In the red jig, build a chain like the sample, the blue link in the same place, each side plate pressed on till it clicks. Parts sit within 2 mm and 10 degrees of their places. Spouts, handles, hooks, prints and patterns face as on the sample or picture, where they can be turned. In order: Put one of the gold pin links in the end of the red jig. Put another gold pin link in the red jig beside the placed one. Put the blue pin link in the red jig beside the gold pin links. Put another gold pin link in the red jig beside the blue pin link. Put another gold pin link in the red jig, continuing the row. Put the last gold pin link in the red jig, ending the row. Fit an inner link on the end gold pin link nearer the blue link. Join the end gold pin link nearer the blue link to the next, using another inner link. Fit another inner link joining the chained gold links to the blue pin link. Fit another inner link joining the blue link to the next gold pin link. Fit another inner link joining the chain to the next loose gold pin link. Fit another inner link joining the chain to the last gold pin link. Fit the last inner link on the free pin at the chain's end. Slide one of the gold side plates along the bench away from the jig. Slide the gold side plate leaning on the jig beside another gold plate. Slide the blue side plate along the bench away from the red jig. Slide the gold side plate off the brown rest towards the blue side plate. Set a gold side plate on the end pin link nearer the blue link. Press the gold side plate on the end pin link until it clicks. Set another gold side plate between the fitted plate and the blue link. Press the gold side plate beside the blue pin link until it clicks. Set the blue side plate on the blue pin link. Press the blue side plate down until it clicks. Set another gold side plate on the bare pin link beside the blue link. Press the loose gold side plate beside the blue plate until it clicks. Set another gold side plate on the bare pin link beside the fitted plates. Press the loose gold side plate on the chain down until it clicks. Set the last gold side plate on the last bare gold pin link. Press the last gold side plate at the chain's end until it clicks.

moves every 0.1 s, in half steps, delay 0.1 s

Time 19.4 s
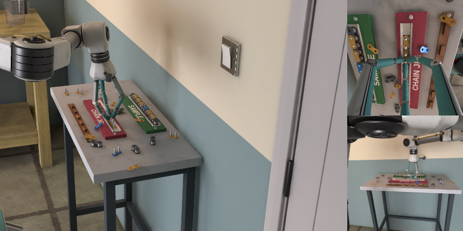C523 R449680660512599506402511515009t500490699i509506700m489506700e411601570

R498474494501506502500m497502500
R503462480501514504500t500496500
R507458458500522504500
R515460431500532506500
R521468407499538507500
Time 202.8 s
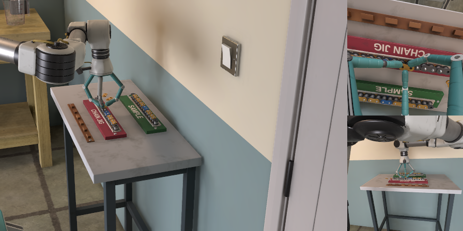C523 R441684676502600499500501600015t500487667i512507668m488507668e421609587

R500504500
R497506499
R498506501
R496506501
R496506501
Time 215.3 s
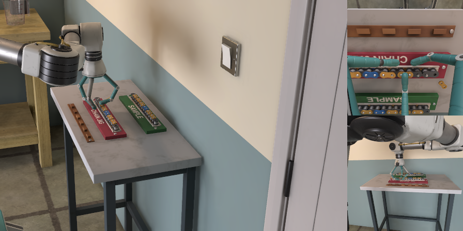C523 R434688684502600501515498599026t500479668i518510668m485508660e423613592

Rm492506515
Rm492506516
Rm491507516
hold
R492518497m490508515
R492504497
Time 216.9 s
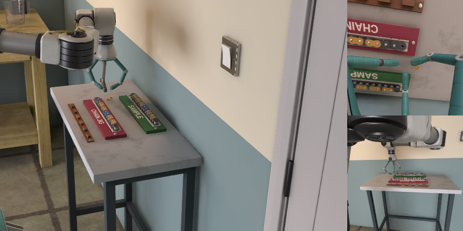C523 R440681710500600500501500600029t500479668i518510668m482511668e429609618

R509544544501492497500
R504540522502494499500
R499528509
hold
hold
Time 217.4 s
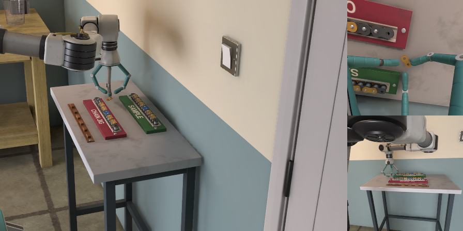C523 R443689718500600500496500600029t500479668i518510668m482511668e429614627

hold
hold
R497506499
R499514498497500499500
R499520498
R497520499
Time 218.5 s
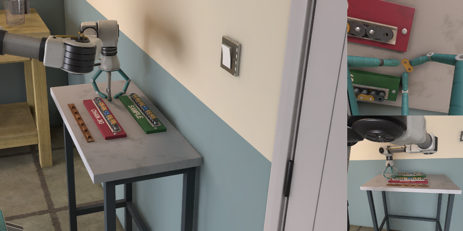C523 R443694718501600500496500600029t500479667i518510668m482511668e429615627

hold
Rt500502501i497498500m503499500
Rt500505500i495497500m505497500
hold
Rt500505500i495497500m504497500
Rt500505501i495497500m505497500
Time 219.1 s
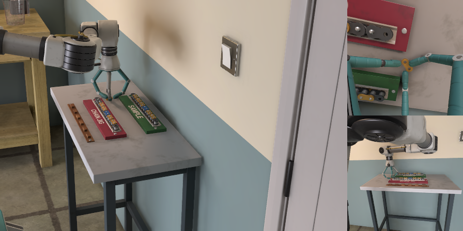C523 R443694718501600500496500600019t500484667i513508668m486508668e429615627

Ri500500499m501500500
Rt500501499i497499498m503499498
hold
R498500501
R497490499
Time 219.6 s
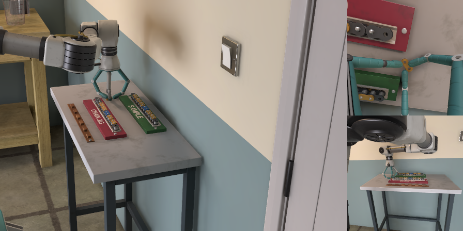C523 R443694718501600500495500600016t500486667i513507667m487506668e429615627

R497480499500496500500t500501499
R497468499500488500500
R497460499500480500500
R496452495500470500500
R493448488500464500500
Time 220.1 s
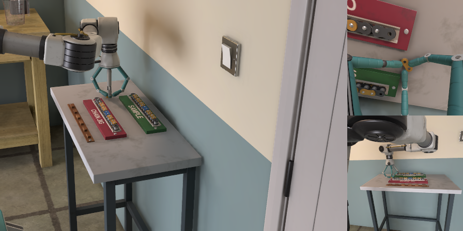C523 R443689717500600500488500599016t500486667i513507668m487506668e429612626

R490448476500458500500
R486452465500454500500
R484460455500452500500
R481472447498452501500
R481486441498454501500i496498498e495486444
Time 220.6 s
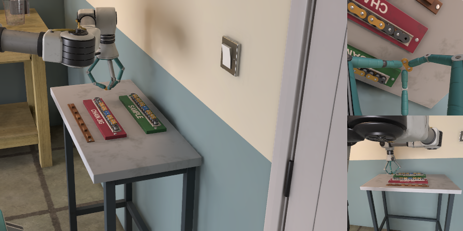C523 R441680711501600500458500591016t500486667i513507668m487506668e429608618

R481494441498454501500
R481502441500456500500
R480508445500456500500
R484514455500462500500
R487520468498468501500
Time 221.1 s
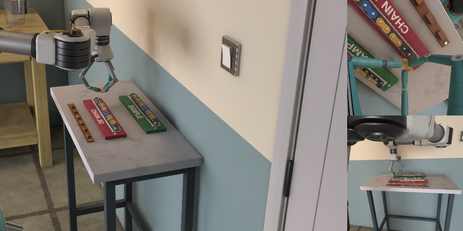C523 R437680699501600500431500572016t500486667i513507668m487506668e427607606

R491522482498478501500
R495522493498486501500m503500498
hold
R496506501
R496500501m503500499
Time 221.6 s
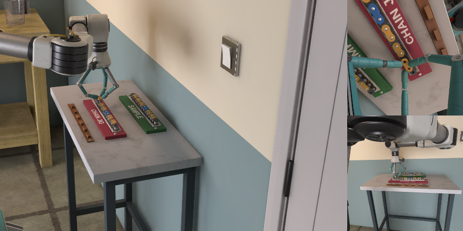C523 R436684695500600499422500562016t500486667i513507668m487506667e427609605

hold
hold
R496502501502502499500
R497506503502504499500
R497508503
R497506503
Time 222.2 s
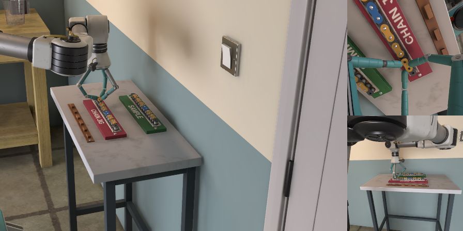C523 R436684696500600500422500563016t500486667i513507668m487506667e427610604

R496506501t500500501
R496506501
hold
Rt500501499
hold
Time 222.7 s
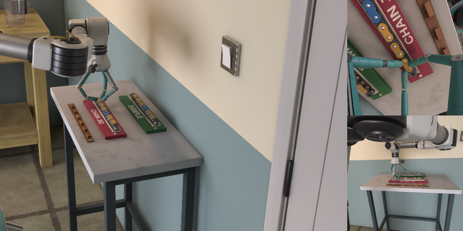C523 R436686696500600500423500564016t500486667i513507667m487506667e427610605

hold
Rt500500499i498499499m502500499
R498500501t500497500i501501500m500502500
Rt500494501i504503501m496504500
Rt500494501i505503501
Rm496503501
R496494501i502501500m498501500
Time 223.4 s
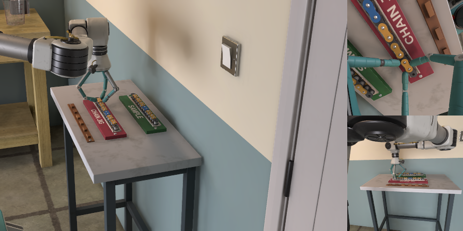C523 R436686696500600500423500564027t500480667i517510667m483510667e427611604

R498490501t500499500
R503484503
R517486506500498500500
R528492510500496500500
R525500509
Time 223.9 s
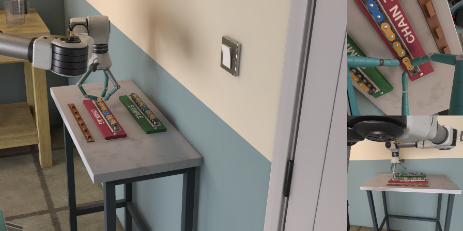C523 R438685697500600500422500563029t500479667i518510667m482510667e427610605

R514506507
R503512503
R498516501
R498520501
R498524501
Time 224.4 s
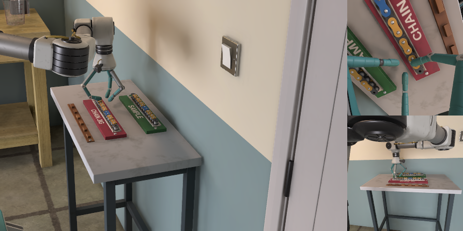C523 R440686697500600500422500562029t500479667i517510664m482510667e427611606

R498528501i501501504
R498528501i501501506
R500528500i501501508
Ri502502511
Ri502503512
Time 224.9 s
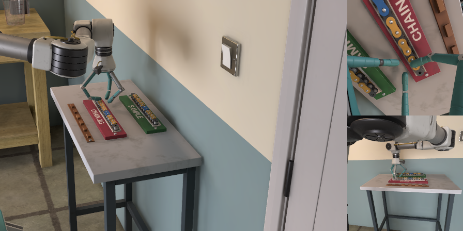C523 R440688697500600501422499562028t500479667i517509660m482510667e427612607

Ri502503514
Ri503503514
Ri503503515
Ri503504515
R500526500
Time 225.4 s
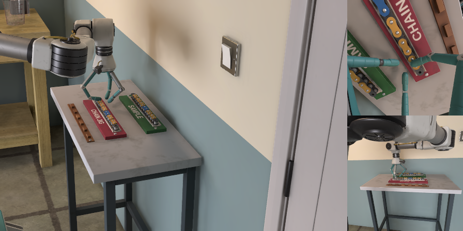C523 R440687697499600500422499562028t500479667i518509663m482510667e427612607

R500520500i502504514
R500508500
R499488498e499484487
R498464494e499476487
R493440483e497466475
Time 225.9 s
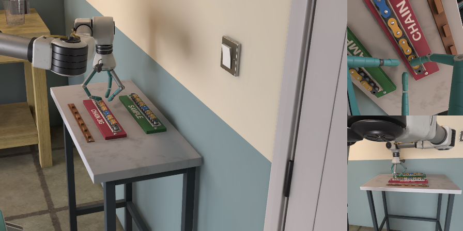C523 R440684697500600500422499562029t500479667i517511673m482510667e427609606

R484416465i503503504
R478400451i500498494
R477398442i499497492
R478408446i499498493
R483420453
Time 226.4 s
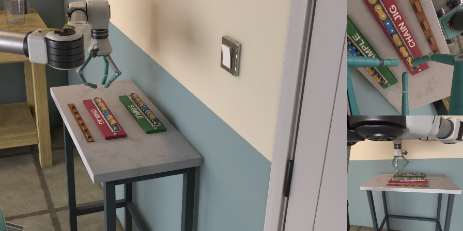C523 R438666688501600501422500562029t500479667i518511669m482510667e425601597

R486436465
R488454475i500500499
R491470484
R495484493
R497492499
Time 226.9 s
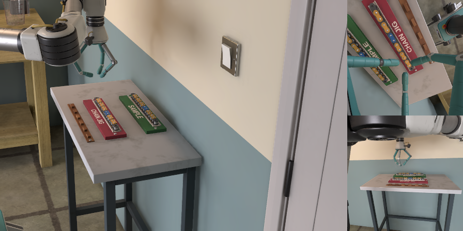C523 R436657682500600501422500562029t500479667i518511667m482510667e423597592

hold
hold
hold
hold
hold
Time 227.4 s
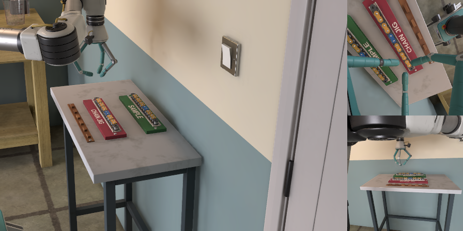C523 R436657682500600500422500562029t500479667i518511667m482510667e423597592

hold
hold
hold
hold
hold
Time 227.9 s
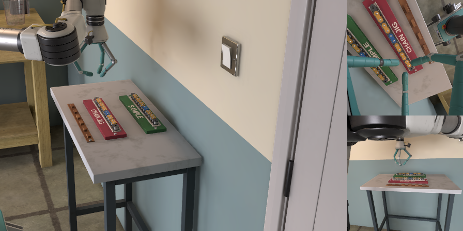C523 R436657682500600500422500562029t500479667i518511667m482510667e423597592

done
